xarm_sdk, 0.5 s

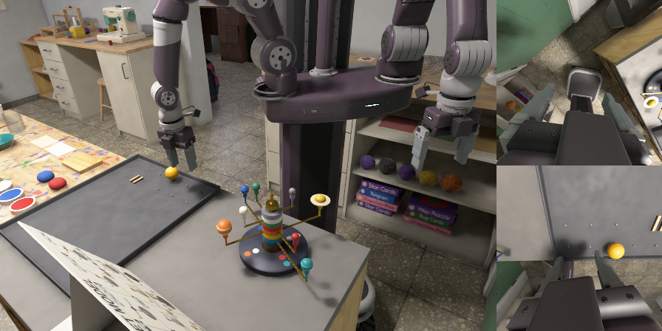R 96 -478 115, -5 6 -100, -57 -82 -2, 58. L 396 118 218, 0 0 -100, 0 -100 0, 94. Base. Camera 990 -377 621, -85 9 -51, 14 99 -6
right.set_servo_cartesian([96.2, -477.9, 115.0, -178.9, 4.5, -34.9])
right.set_gripper_position(522)
left.set_servo_cartesian([395.7, 118.5, 217.8, -180.0, 0.1, 0.0])
left.set_gripper_position(850)
base.move(0.0, 0.0, 0.0)

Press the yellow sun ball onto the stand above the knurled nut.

right.set_servo_cartesian([11.9, -533.3, 84.4, -179.8, 0.0, -35.0])
left.set_servo_cartesian([394.8, 118.4, 218.2, -180.0, 0.1, 0.0])
